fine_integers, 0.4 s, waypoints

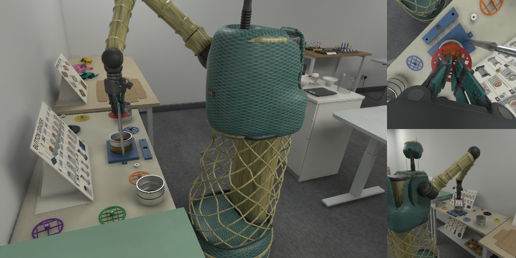R 597 -153 221, -1 0 -100, 89 45 -1, 11. Base. Camera 812 995 698, -42 -79 -45, -89 45 4
59726,-15299,22147,-16404,-26692,50,1083,0,0,0

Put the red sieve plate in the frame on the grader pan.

59657,-15343,13562,-16422,-26707,-20,0,0,1,-2
